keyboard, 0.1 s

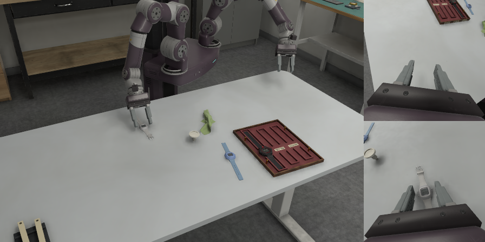R -159 840 1234, 25 71 -66, -93 0 -36, 52. L 521 756 1592, -5 71 -70, -100 0 7, 52. Base. Camera 869, 0 56 83, 100 -1 0

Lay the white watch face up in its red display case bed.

R> f4
